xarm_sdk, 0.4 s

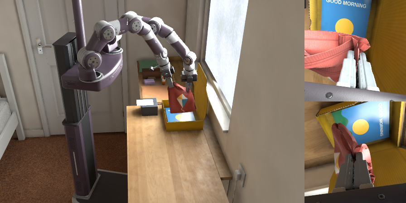R 452 122 280, 29 8 -95, -20 98 2, 6. L 562 143 252, 2 15 -99, 97 22 5, 7. Base. Camera 682 -1617 1209, -17 84 -51, 98 20 0
right.set_servo_cartesian([452.0, 122.0, 280.2, 178.5, 17.7, -169.1])
right.set_gripper_position(57)
left.set_servo_cartesian([561.6, 143.4, 252.0, 177.1, -7.9, 103.1])
left.set_gripper_position(67)
base.move(0.0, 0.0, 0.0)

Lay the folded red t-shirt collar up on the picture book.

right.set_servo_cartesian([451.8, 122.3, 234.8, 178.5, 17.7, -169.1])
right.set_gripper_position(50)
left.set_servo_cartesian([562.2, 144.3, 205.9, 177.0, -7.9, 103.0])
left.set_gripper_position(51)
base.move(0.0, 0.1, 0.0)
